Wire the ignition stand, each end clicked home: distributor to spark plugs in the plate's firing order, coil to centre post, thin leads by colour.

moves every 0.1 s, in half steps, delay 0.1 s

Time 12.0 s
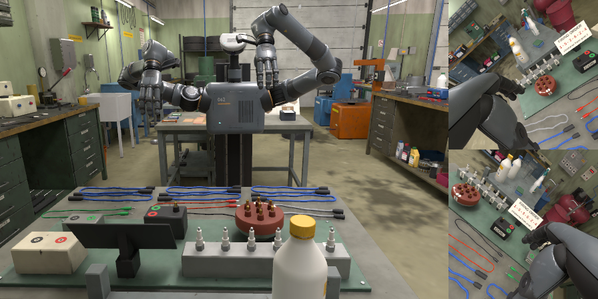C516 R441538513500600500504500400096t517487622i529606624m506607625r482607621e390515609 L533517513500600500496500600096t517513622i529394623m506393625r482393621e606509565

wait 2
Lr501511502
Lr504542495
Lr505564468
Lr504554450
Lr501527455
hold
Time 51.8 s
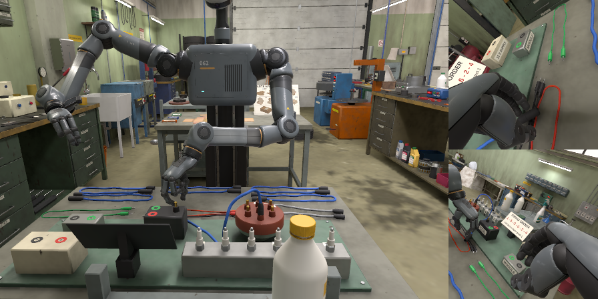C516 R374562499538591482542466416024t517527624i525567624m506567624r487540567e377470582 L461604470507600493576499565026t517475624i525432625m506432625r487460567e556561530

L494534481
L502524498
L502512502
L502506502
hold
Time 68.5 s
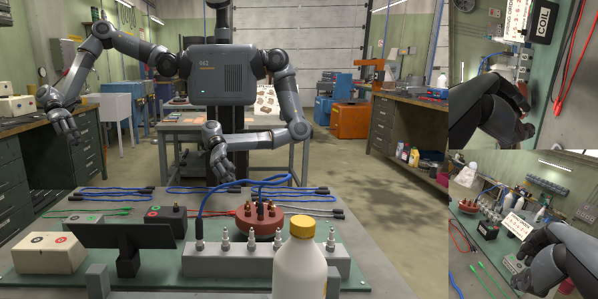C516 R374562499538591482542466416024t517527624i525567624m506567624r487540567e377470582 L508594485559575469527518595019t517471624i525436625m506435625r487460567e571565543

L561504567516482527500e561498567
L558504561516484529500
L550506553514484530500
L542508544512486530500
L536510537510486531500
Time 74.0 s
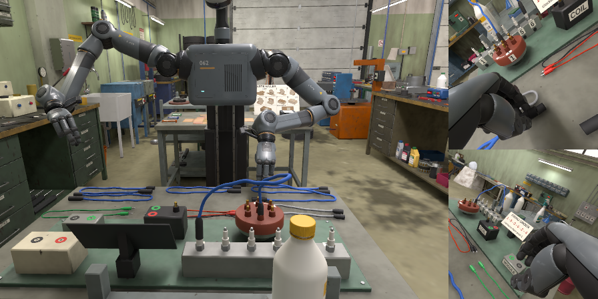C516 R374562499538591482542466416024t517527624i525567624m506567624r487540567e377470582 L533599501495600499503501600007t516460623i525435625m506436624r487459557e610547577

L547492411483526487500e530458457
L548500408483526489500t504473487i499516494m500513494r500499500e524462458
L548504408481526490500t505470485i499518494m500515494e517468464
L545504411481526490500t506467483i498520493m500516493e511474467
L540502416480526490500e506480470
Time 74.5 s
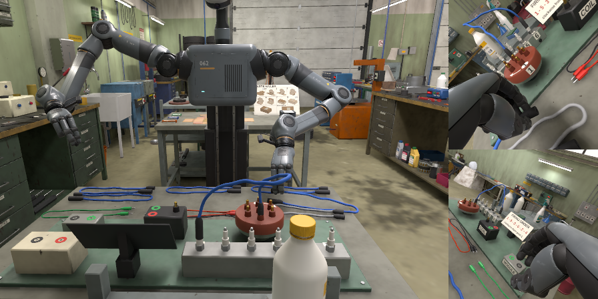C516 R374562499538591482542466416024t517527624i525567624m506567624r487540567e377470582 L545598476504599484528514595007t516459623i525436625m506437624r486457557e616537566

L533500422480528490500
L526496431480530490500
L518494441480530492500
L512492450478528492500t505470484i498518493m500515493r500500499
L507488458478528492500t504477489i499515495m500512495
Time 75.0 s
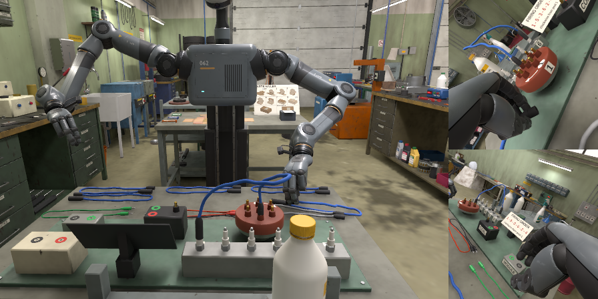C516 R374562499538591482542466416024t517527624i525567624m506567624r487540567e377470582 L553597456506593465553527580006t516459623i525435625m506437624r486457557e617533558

L502486463480528492500
L497484468480528490500
L492482473478530490500
L491482475478530492500
L488480480480528492500
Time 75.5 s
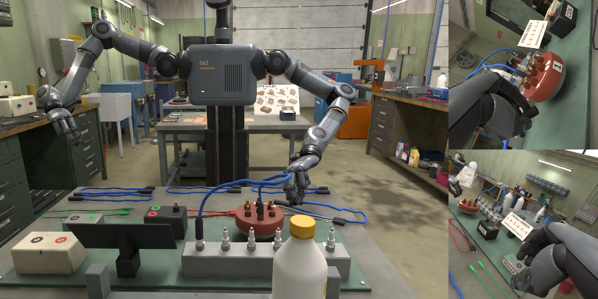C516 R374562499538591482542466416024t517527624i525567624m506567624r487540567e377470582 L552593446501584446575535556007t516460623i525436625m506437624r486457556e616534555

L485478485480528492500
L481476488478528490500
L480478490476528491500
L480480492476526491500
L480480492476526493500
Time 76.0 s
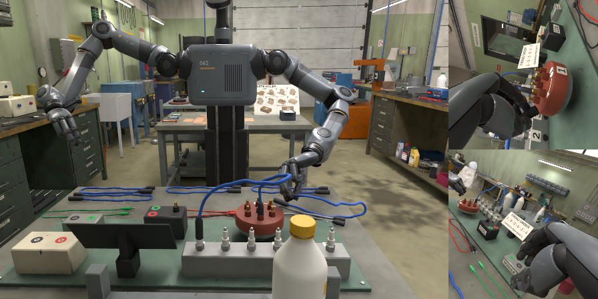C516 R374562499538591482542466416024t517527624i525567624m506567624r487540567e377470582 L547587442491572431589537527007t516460623i525435625m506437624r486457556e614537554

L482484492476526493500
L481486490476526491500
L484488491474524491500
L486490491474524493500
L486494491474524495500
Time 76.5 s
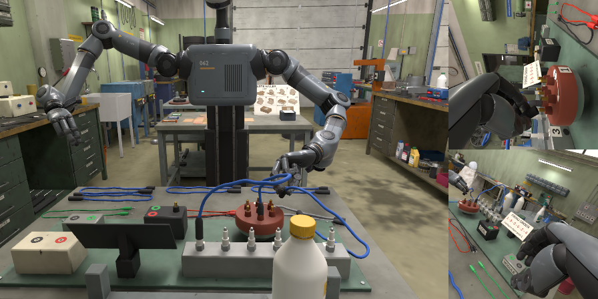C516 R374562499538591482542466416024t517527624i525567624m506567624r487540567e377470582 L542582439478555419595532497007t516460623i525435625m506437624r486457556e610542552

L487494488473522496500
L487498488471522496500
L487500488471522498500
L489500488471522500500
L491502488469522500500
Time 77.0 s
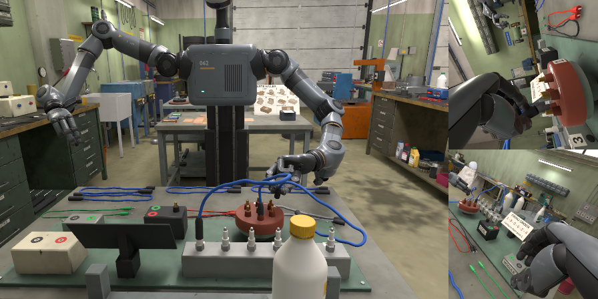C516 R374562499538591482542466416024t517527624i525567624m506567624r487540567e377470582 L538581436462534414592525469007t516460623i525435625m506437624r486457556e604548549

L491504488470522502500
L491506486472520504500
L490508484480514504500t504474489i499516495
L490508484486508503500
L494504491t504471486i499517494m500514494
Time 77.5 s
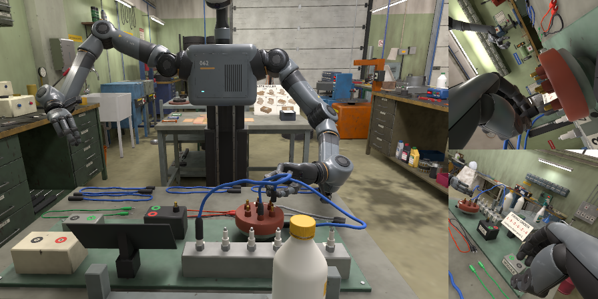C516 R374562499538591482542466416024t517527624i525567624m506567624r487540567e377470582 L535582432447513416584517449007t516460623i525435625m506437624r486457556e595552541

L497500496t505468483i498520493m500516493
Lt505469484i498519493m500515493
Lt504476489i499515495m500512495
hold
hold
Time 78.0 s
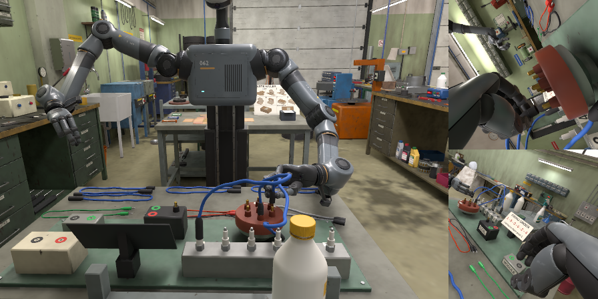C516 R374562499538591482542466416024t517527624i525567624m506567624r487540567e377470583 L534582431446511416584517448007t516459623i525435625m506437625r486457556e593552539

hold
L500500502
hold
hold
hold
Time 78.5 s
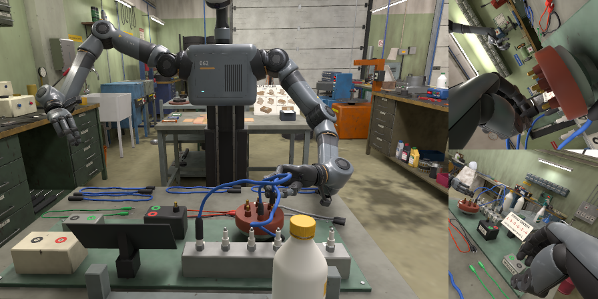C516 R374562499538591482542466416024t517527624i525567624m506567624r487540567e377470582 L534582431446511416584517448007t516459623i525435625m506437625r486457556e593552539

hold
L500506500498502498500
L500510500
L500512500498502498500
L498510500
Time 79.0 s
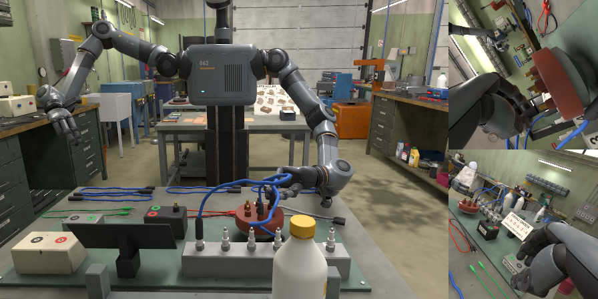C516 R374562499538591482542466416024t517527624i525567624m506567624r487540567e377470582 L534583431446511417584515447007t516459623i525435625m506437625r486457556e593553539

L498512500
L500512500
hold
L500504500
Lt504473487i499517494m500514493
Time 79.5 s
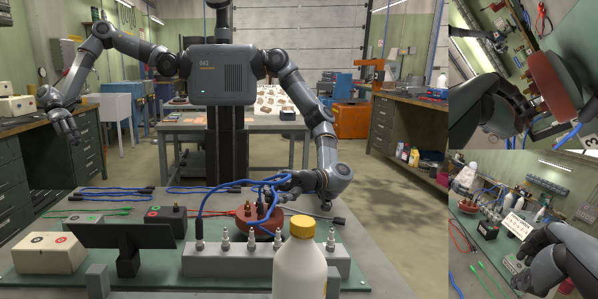C516 R374562499538591482542466416024t517527624i525567624m506567624r487540567e377470582 L534586431445510417583515447007t516459623i525435625m506436625r486457556e591553538

Lt505470484i498519493m500516492
L500504500t506467482i498520492m500517491
L502514500502498498500
L502524502504498497500
L504532501504500497500m500517492
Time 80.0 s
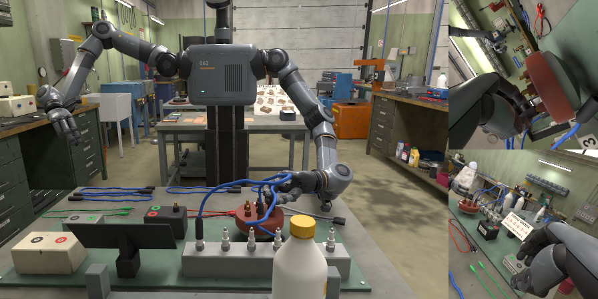C516 R374562499538591482542466416024t517527624i525567624m506567624r487540567e377470582 L534587431446511417584515447006t515459623i525436625m506436625r486457556e591553538

L504538501504500497500
L504532499
hold
L506530499
hold
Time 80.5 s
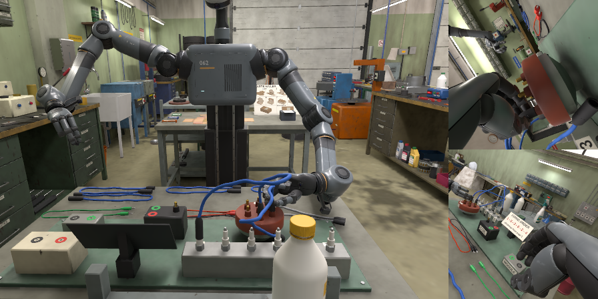C516 R374562500538591482542466416024t517527624i525567624m506567624r487540567e377470583 L534588431445511417583515447006t514458623i525436625m506435625r486457556e589554537

hold
L504522499
L502514500502500498500
L502506498
L500500498500500498500
L500498498
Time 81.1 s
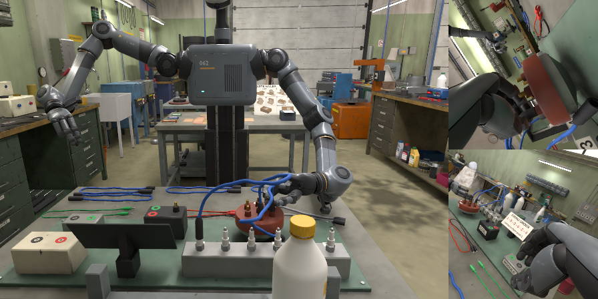C516 R374562499538591482542466416024t517527624i525567624m506567624r487540567e377470582 L534588431445511417583515447006t515458623i525436625m506436625r486457556e590554537

L500496500498500500500
hold
L500496498t505473487i499517494m500515493
hold
Lt506470485i498519494m500516493
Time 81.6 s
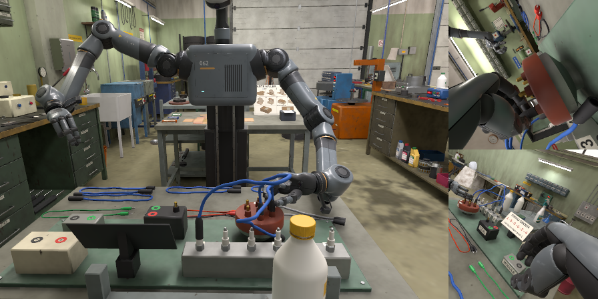C516 R374562499538591482542466416024t517527624i525567624m506567624r487540567e377470582 L534588431445510417583515447006t515459623i525435625m506436625r486457556e590554538

Lt506469484i498519493m500517492
L500504500502500500500t504479490i499515495m500512495r500501503
L500508500t502498498i500506498m500504498r500503506
L496504503t502512501i500499500m500499500r500502506
L497500505t502514501i500498500m500498500r500501506
L502496512500500500500t502513501r500500506
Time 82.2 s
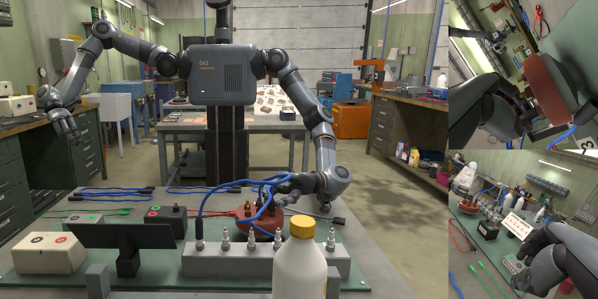C516 R374562499538591482542466416024t517527624i525567624m506567624r487540567e377470583 L534588432445511417583515447012t516465623i525436625m506436624r487460562e590554538

L513488522t500507500m500498500
L526476537t500501500
L533464550
L537460558
L536464554
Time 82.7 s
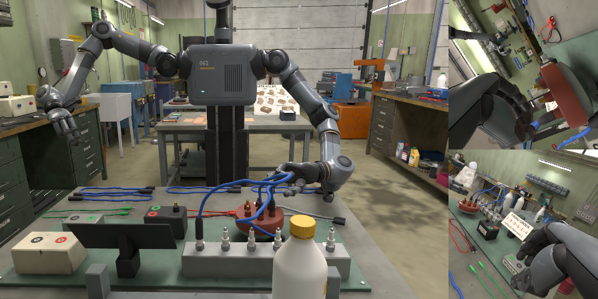C516 R374562499538591482542466416024t517527624i525567624m506567624r487540567e377470582 L539582441445511417584515447023t517473624i525434625m506434624r487460567e598552546

L521478532
L506492509
L500500498
R498502500
hold
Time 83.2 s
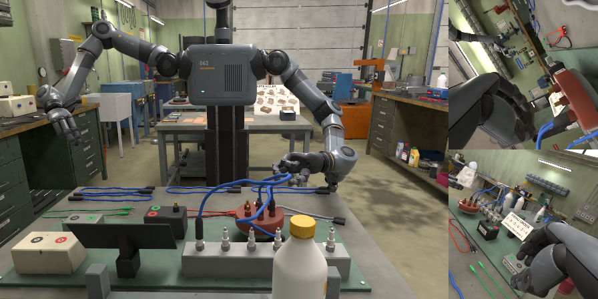C516 R374562499538591482542466416024t517527624i525567624m506567624r487540567e377470582 L543578446445511417583515447023t517473624i525434625m506434624r487460567e604550554

R502498502
R502498500 L498490509500496500500t499503500i500497500m500497500
L494474520500490500500
L473460518498482500500
L440456504498474500500t500501500
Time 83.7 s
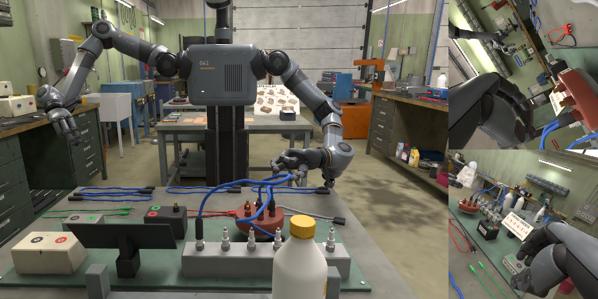C516 R374562499538591482542466416024t517527624i525567624m506567624r487540567e377470583 L542574449450511414586515451027t517475624i525431625m506431624r487460567e605550557

L416456489498470502500
L407460476498472500500
L407468466500472500500
L407474458500470498500
L418480452501468496500
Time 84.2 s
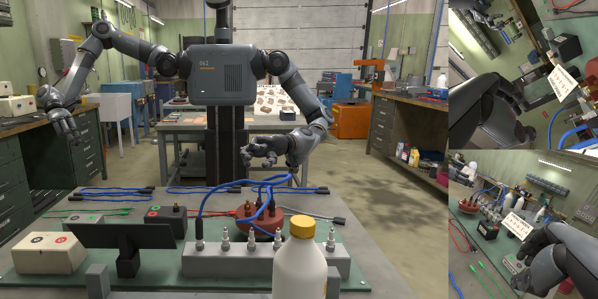C516 R374562499538591482542466416024t517527624i525567624m506567624r487540567e377470582 L520564443474510404596514475028t517476624i526431625m506431624r487460567e599557560

L431486445505466495500
L447496440507466492500
L462506434510468490500
L475514432514472489500
L491520428519476486500
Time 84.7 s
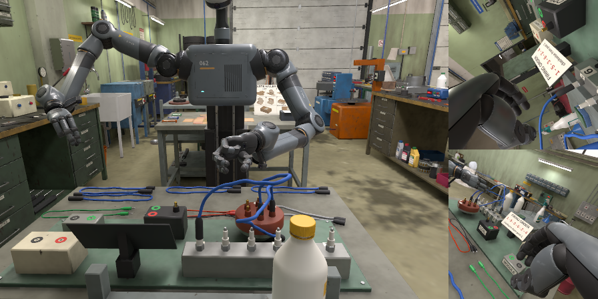C516 R374562499538591482542466416024t517527624i525567624m506567624r487540567e377470582 L507563427505516401599508506028t517476624i526431625m506431624r487460567e584561544

L500522431523478485500
L506522433525482484500
L507522443528486486500
L510518451530488486500
L508516460532488487500
